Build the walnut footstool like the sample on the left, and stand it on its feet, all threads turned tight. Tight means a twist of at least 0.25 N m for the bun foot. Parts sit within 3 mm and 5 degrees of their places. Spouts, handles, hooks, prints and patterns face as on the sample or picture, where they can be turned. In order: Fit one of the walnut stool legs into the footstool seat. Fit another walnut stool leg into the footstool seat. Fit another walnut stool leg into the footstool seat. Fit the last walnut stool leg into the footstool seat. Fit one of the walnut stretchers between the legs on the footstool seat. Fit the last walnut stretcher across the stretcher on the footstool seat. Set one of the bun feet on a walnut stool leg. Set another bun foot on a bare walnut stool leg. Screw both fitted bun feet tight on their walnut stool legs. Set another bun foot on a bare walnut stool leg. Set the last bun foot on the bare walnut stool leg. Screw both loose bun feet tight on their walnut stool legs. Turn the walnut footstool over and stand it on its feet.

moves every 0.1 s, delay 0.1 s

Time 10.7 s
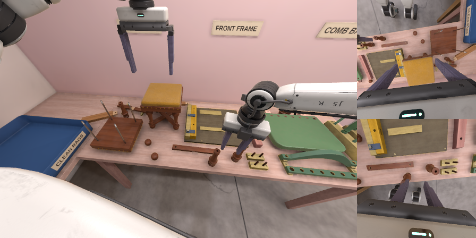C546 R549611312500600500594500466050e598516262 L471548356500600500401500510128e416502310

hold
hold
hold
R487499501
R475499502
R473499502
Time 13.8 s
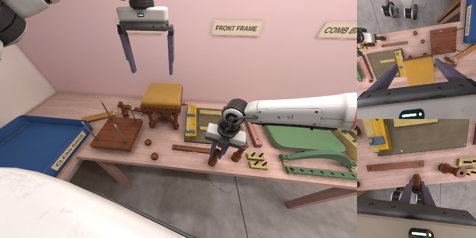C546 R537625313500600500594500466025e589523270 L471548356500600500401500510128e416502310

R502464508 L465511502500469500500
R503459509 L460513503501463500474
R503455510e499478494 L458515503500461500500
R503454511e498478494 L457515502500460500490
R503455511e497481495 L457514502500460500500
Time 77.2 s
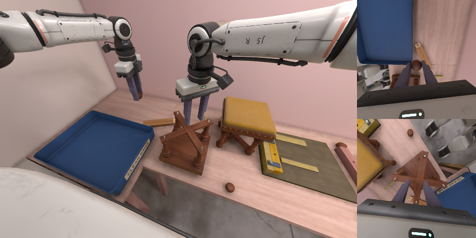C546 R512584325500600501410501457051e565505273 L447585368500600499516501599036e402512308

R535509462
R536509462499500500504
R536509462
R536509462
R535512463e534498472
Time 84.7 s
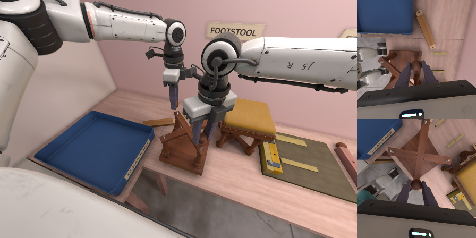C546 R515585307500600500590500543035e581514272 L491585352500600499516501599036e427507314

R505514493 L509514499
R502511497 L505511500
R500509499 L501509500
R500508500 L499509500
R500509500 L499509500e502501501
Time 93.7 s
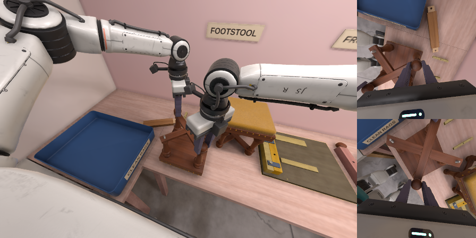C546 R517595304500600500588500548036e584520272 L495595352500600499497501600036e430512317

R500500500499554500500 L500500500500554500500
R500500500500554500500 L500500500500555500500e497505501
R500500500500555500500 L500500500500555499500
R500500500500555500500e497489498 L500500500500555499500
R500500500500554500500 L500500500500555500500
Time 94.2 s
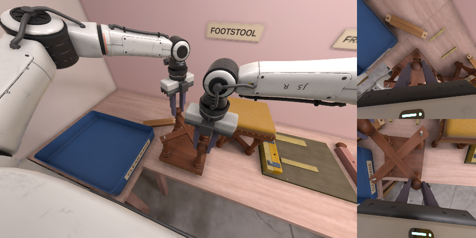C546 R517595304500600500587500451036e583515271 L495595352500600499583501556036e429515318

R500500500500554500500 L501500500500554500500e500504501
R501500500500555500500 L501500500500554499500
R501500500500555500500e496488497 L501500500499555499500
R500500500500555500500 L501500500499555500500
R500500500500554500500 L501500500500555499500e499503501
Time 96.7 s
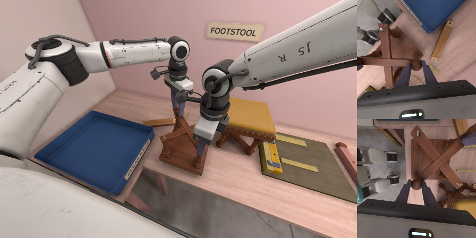C546 R517595304500600500546500589036e559484260 L495595352500600500442500581036e427527320

hold
hold
L499500499500499500500
hold
hold
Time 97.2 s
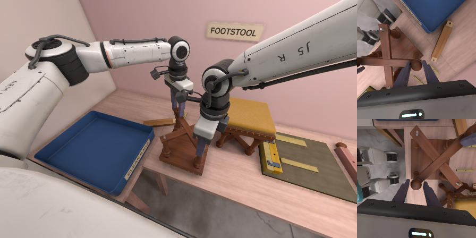C546 R517595304500600500546500589047e559484261 L495595352500600500442500581047e427527319

R500500499500491500500 L500500501500491500500e502496500
R500500499500470500500 L501500501500470500500
R500500500500453500500 L501500500500453500500
R500500500500447500500 L500500500500447500500e501496500
R500500500500446500500 L499500500500445501500
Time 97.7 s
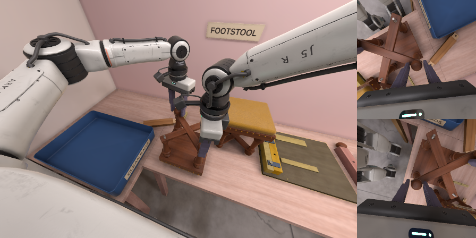C546 R517595304500600500507500600047e564487262 L495595352500600500414500552047e427526319

R500500500500446500500 L500499500500445501500
R500500500501446500500e512512505 L500500500500445500500e500496499
R500500500501446500500 L500501500500446500500
R500500500500446500500 L499500500500446500500
R500501500500446500500 L500500500500445500500e500495499
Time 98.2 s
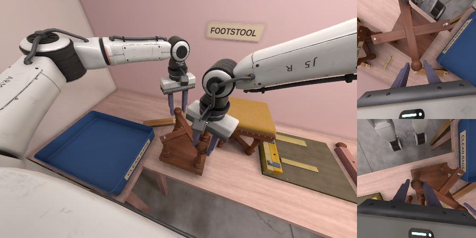C546 R517595304500600500418500557047e572494266 L495595352500600499412500453047e427524319

R500500500500446500500 L500500500500445501500
R500500500500446500500 L500499499500446501500
R500500500500446500500 L500500500500446500500e500495499
R500500500500446500500e506510503 L500500501500445500500
R500500500500446500500 L500500500500445500500
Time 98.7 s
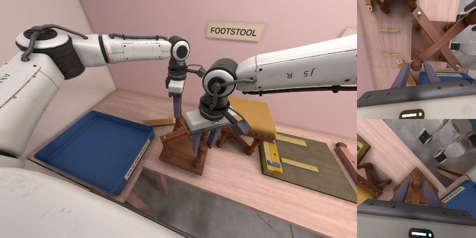C546 R517595304500600500413500450047e579504269 L495595352500600499506499400047e428520319

R500500500500446500500 L500500500500446500500
R500501500500446500500 L500500500500446501500e502495499
R500500500500446500500 L500500500500445501500
R500500500500446500500 L500500500500445500500e501495499
R500500500500446500500 L500500500500446500500
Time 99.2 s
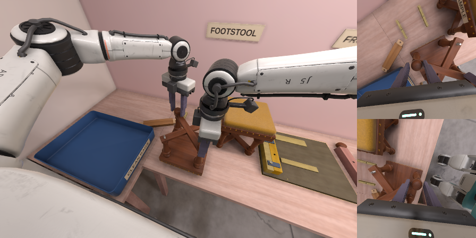C546 R517595304500600500488500401047e581510270 L495595352500600500584500446047e428519318

R500500500500446500500e503508501 L500500500500446500500e502493499
R500500500500446500500 L500500500500445500500
R500500499500446500500 L500500500500445500500
R500500500500446500500 L500500500500446500500e502492498
R500500500500446500500 L500500500500446500500
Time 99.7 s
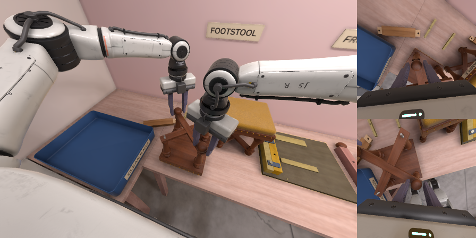C546 R517595304500600500579500438047e583515271 L495595352500600499589500545047e429516318

R500500500500446500500e501505501 L500499500500445500500
R500500500500446500500 L500500499500445501500
R500500500500446499500 L500500500500446501500
R500501500501454500460 L500500500500454500460e502493498
R500501500500475500460 L500500500501475500460
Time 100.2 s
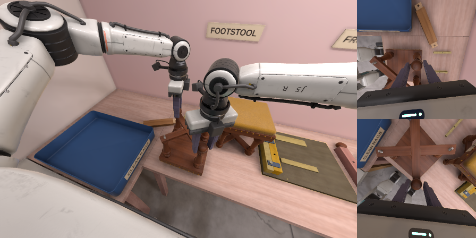C546 R517595304500600500590500543047e584520272 L495595352500600499499501600047e431512317

R500500500500493500460 L500500500501493500460
R499499500500499500460
R500500501500500500490 L500500500499500500490
R500500501500500500490 L500500500500500500490
R500500501500509500490 L500500500500509499490
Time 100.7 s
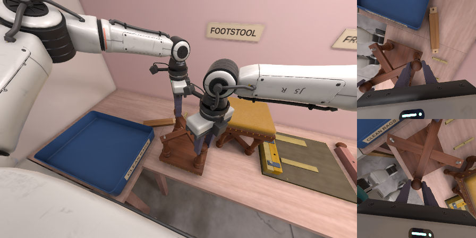C546 R517595304500600500583500555036e584520272 L495595352500600500485500599036e431511317

R500500501500530500500 L500500500499530500500
R500500501500548500500 L500500500499548500500e499507502
R500500501500554500500e498489498 L500500500499554499500
R500500501500555500500 L500500500499554500500
R500500501500556500500 L500500500499554500500e499507502
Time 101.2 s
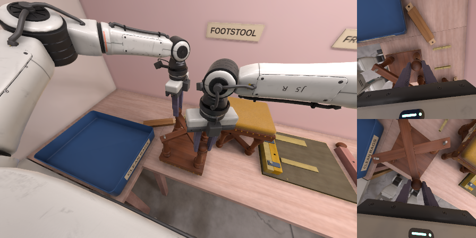C546 R517595304500600500600500499036e584517271 L495595352500600500545500589036e430513317

R500500501500556500500 L500500500499555500500
R500500500500556500500 L500500500500555500500e498505501
R500500500500555500500 L500500499499554500500
R500500500500555500500 L500500499499554500500
R500500500500555500500e496488498 L500500500500555500500e499504501
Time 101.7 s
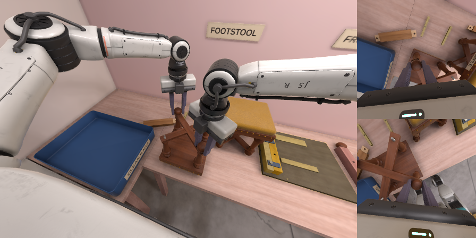C546 R517595304500600500549500413036e582513271 L495595352500600500600500508036e429517318

R500500500500554500500 L500500500500555500500
R501500500500554500500 L500500500500555500500
R501500500500555500500 L500500500500555500500e500504501
R500500500500555500500 L500500500500554500500
R500500500500555500500e493486496 L500500500499554500500
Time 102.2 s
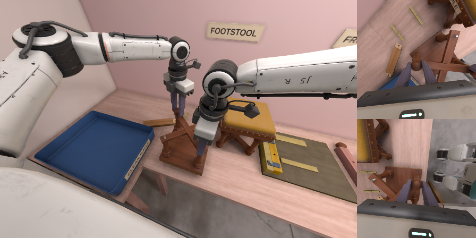C546 R517596304500600500450500414036e580507269 L495596352500600500557500418036e428520319

R500500500500554500500 L500500500499555500500e499504500
R500500499500554500500 L500500500499555500500
R500500499500555500500 L500500500499555500500
R500500499500555500500 L500500500499554500500e499502500
R500500499500554500500 L500500500499554500500
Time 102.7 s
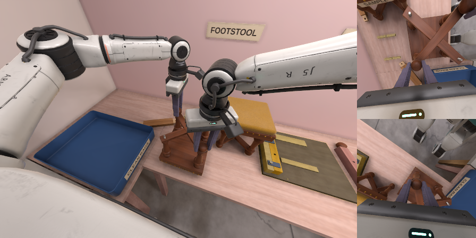C546 R517595304500600500400500499036e576500268 L495595352500600500458500409036e428523319

R500500499500554500500e488484494 L500500500499555500500
R500500499500555500500 L500500500499555500500
R500500500500555500500 L500500500499554500500e500502500
R500500500500554500500 L500500500499554500500
R499500500500554500500 L500500500500555500500
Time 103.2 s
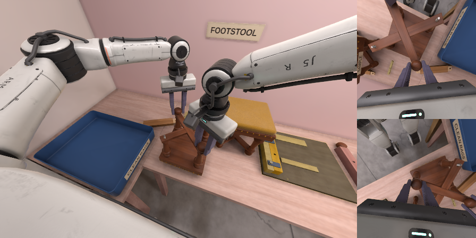C546 R517595304501600500449500586036e569492265 L495595352500600500401500489036e427524319

R499500500500554500500 L500500500500555500500e499502500
R500500500500555500500 L500500500500555500500
R500500500500546500500 L500500500500546500500
R500500500500524500500 L500500500500525500500
R500500500500507500500
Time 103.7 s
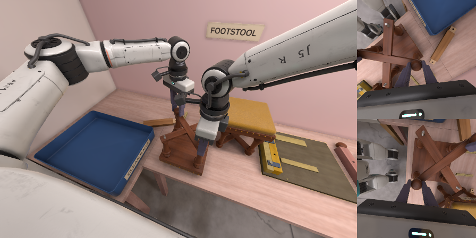C546 R517596304500600500543500590036e561485261 L495595352500600500436500577036e427526320

hold
hold
R500500500500500500511 L500500500500500500511
hold
hold
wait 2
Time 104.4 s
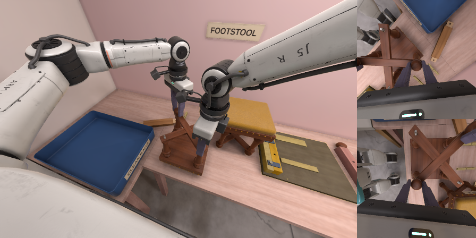C546 R517595304500600500549500587047e560484261 L495595352500600500441500581036e427527320

hold
R500500500500491500500 L500500500500491500500
R500500500500470500500 L500500500500470500500e501497500
R500500500500453500500 L500500500500453500500
R500500500500447500500 L500500500500447500500e499495499
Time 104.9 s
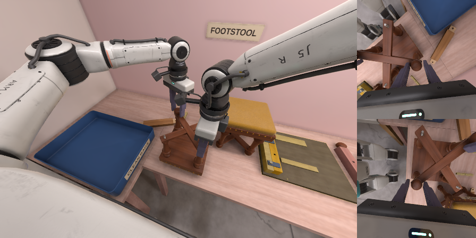C546 R517596304500600500530500596047e562486262 L495596352500600500426500567047e427526320

R500500500500446500500 L500500500500446500500
R499500500500445500500 L500500500500445500500
R500500501500445500500 L500501499500445500500e501497500
R500500500500446500500 L500500500500446501500
R500500500500446500500 L500499500500446501500e502494499
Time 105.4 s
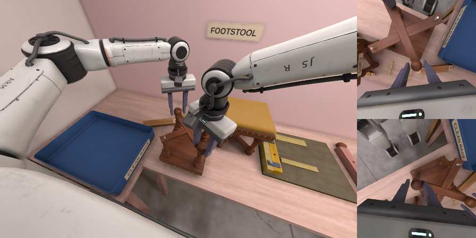C546 R517595304500600500433501575047e571494266 L495596352500600500404500472047e427524319

R500500500500445500500 L500500500500445500500
R500500500500445501500e509512504 L500500500500445500500
R500500500500446501500 L500500500500446500500
R500500500500446500500 L500500500500446500500e501493499
R500500500500446500500 L500500500500445500500
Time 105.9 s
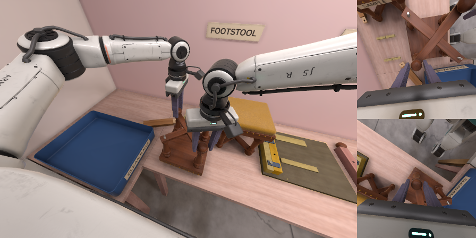C546 R517596304500600500402500481047e577502268 L495596352500600499475500403047e427522319

R500500500500446500500 L500499500500445501500
R500500500500445500500 L500500500500446501500
R500500500500445500500e505510502 L500500500500446500500e501495499
R500500500500446500500 L500500500500446500500
R499500499500446500500 L500500500500445500500
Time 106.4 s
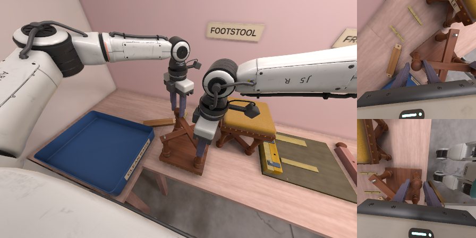C546 R517595304500600500467500406047e581509270 L495596352500600499571500429047e428520318

R500501500500445500500 L500501500500445500500e501494499
R500501500500445500500 L500500500500446500500
R500500500500446500500 L500499500500446500500
R500500500500446500500e502507501 L500500500500445500500e502493498
R500500500500445500500 L500500500500445500500
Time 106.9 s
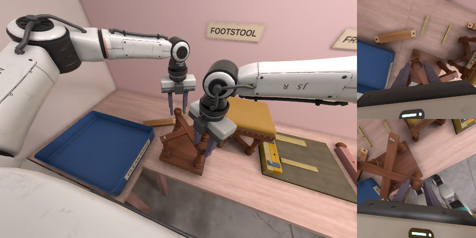C546 R517596304500600500564500423047e583515271 L495596352500600499597500525047e428517318

R500500500500445500500 L500500499500446500500
R500500500500446500500 L500500500500446500500e502492498
R500500500500446500500 L500500500500446501500
R500500500500445500500 L500500500500445501500
R500500500500454499460e500504501 L500501500500454500460
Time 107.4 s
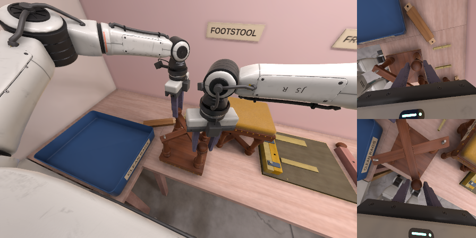C546 R517595304500600500599500516047e584519272 L495595352500600499528501596047e430513317

R500500500500475499460 L500500500500475500460
R500500500500493500460 L500499500500493500460
L500499500500500500460
R500500500500500500460 L500500500500501500490
R500500500500500500490 L500500500500500500490
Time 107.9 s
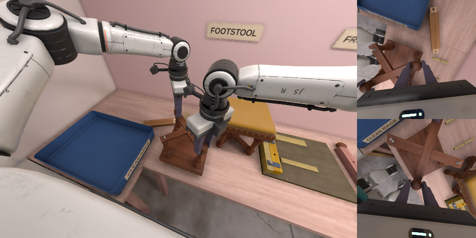C546 R517596304500600500583500556036e584521272 L495596352500600499486501599036e431512317

R500500500500500500490 L500500500500500500490
R500500500500500500490
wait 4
R500500500500523500500 L500499500500523500500e499501500
R500500500500546500500 L500499500500546499500
R500500500500554500500e499491498 L500499500500554499500e497506502
